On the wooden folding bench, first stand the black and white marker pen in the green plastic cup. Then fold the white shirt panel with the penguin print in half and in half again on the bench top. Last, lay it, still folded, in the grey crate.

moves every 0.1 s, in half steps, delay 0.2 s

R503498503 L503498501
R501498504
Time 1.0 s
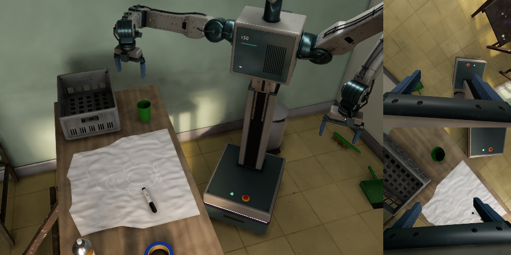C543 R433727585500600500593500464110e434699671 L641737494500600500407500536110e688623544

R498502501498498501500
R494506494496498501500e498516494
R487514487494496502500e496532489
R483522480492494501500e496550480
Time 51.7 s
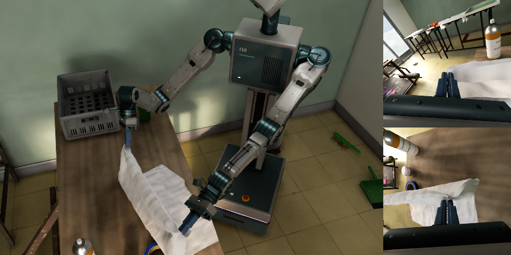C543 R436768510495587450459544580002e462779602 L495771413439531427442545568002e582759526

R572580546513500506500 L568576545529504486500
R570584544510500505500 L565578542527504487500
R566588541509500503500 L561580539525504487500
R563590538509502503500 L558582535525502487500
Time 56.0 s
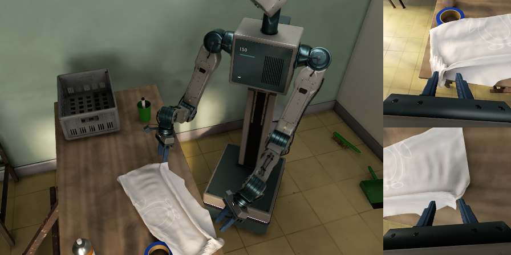C543 R467806528486594470455521587048e494807617 L528805441442576472468511594035e600785536

R486496401504492507504 L449496563513540508506
R485496399505494509500 L449498563513540508500
R485496398505494509506 L447498564513540508505
R486498395505492509500 L446498566514540510500
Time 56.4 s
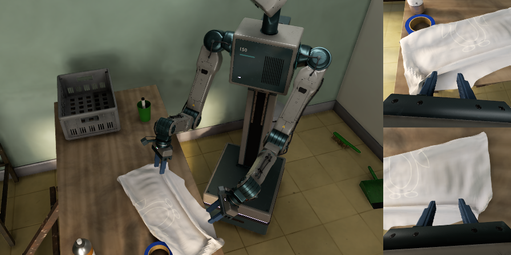C543 R465806510484595473450516585050e500803599 L518806452434575494492501600041e597782534

R485498393505492509503 L446500571514540510505
R484500389503492509500 L446498573511538509500
R485500385503492508504 L445498575509538509507
R484502381503492508500 L444498578505536509500
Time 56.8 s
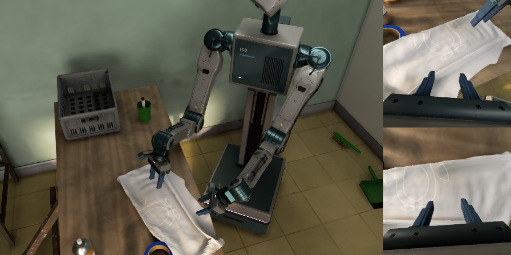C543 R462806490480595475446510583057e503794582 L508806464431570517517493598051e593777533

R482504384505492509503 L444504578503532508505
R484518396505492509500 L451518573496526508500
R488534413503494508500 L460534562491518505500
R492550446503494508500 L475552544487510504500
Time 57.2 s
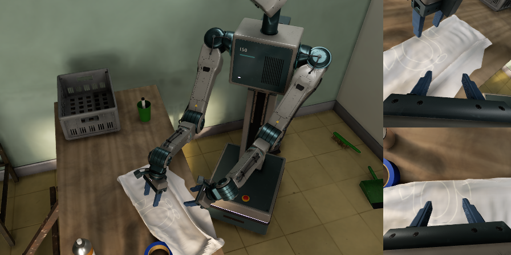C543 R459808469477595478441505581064e503780566 L497807477433566533537491592063e587773533

R497556472 L486556528486506503500
R499550492501496504500 L496548514488502502500
R501534497 L500530506490500501500
L503516503
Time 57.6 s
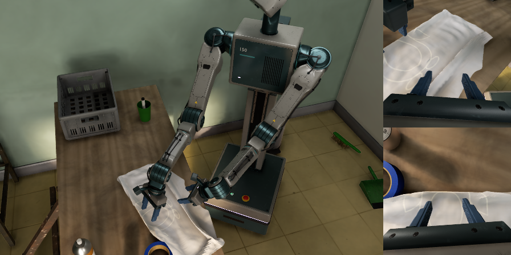C543 R458817459474594479438501579064e503768557 L493816484434567533544499590063e584775539

L503504503498500501500
R501498504
hold
hold
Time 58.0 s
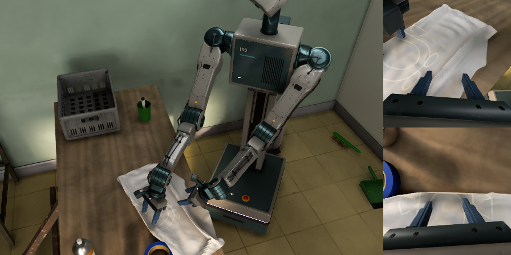C543 R458820459474594479438500578064e503767556 L492819485434568531544502590063e584777540

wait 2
R503500503 L504502501
R503508503 L504508501
R503512503 L504516501
R503512503 L503520501
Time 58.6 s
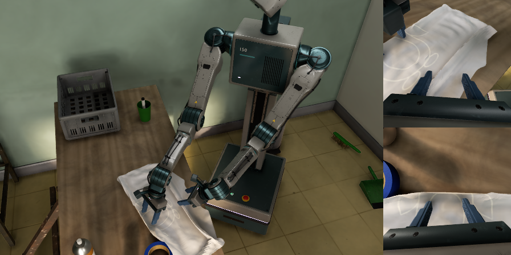C543 R457821459474594479438500578064e503767556 L493820484434568531544502590063e584776540

R503506501 L503518501
L503512501
R503498501
R503502501 L503508503
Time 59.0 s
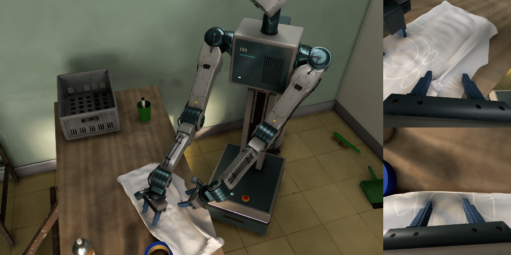C543 R458823459474594479438500578064e503767556 L493822484433568531544502590063e584776539

R503506501501500502497 L503508503499500498497
R503506501
L503506503
R503504501
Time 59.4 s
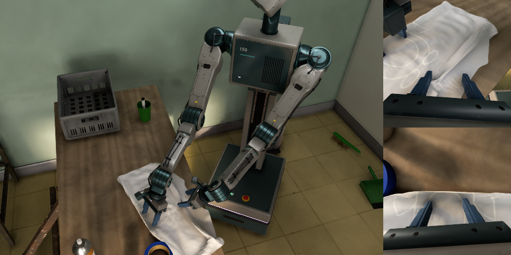C543 R458823459473594479438500578064e503767556 L493822484433567531544502590063e584776539

R501506502
hold
R501506504500500500497 L503506501499500498497
R503506503 L503508501
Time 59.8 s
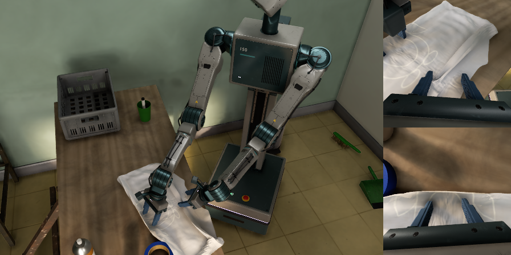C543 R458823459473594478438500578061e503767556 L493822484433568531544502590060e584776539

R504506505502500499497 L503508501500500500497
R506506504
R506508504501500497497 L503506503499500498497
hold
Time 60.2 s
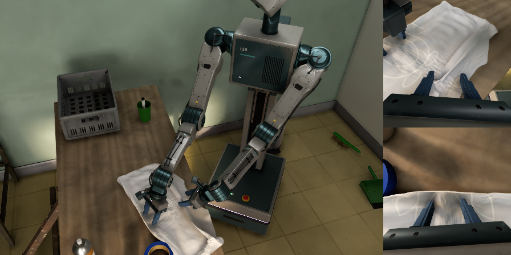C543 R458823459473594478438500578055e503768557 L493822484433567531544502590055e584776539

R504508505500500500497 L501508504499500498497
R506508506
R506508506502500499497 L501508502500500500497
hold
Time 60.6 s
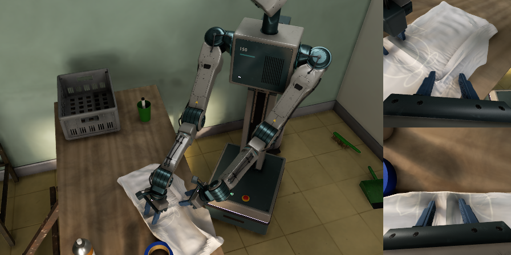C543 R458823460473594478437500578049e504768557 L493822484433568531544503590049e584776539

R504508505501500497497 L501508502501500497497
R504508505
R504508505502500499497 L503506503499500498497
R506508504
